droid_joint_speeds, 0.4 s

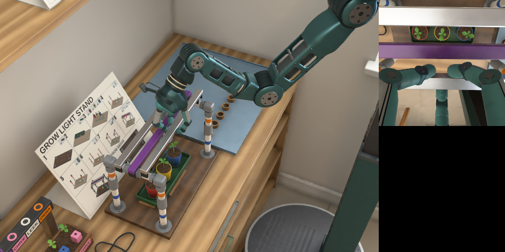R joints -37 32 99 16 -92 160, 465 321 294, 3 1 -100, -46 -89 -2, 25, tips 0 -19 150, 16 9 150, -22 12 153. Torso joints 835. Base. Camera -54 1199 1327, 32 -62 -71, -89 -46 0

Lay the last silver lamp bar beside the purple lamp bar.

[0.00, -0.04, -0.03, 0.00, 0.07, -0.02, 0.93, 0.000, 0.000, 0.000, 0.000, 0.000, 0.000, 0.000, 0.000, 0.000, 0.000, 0.000, 0.000, 0.000]
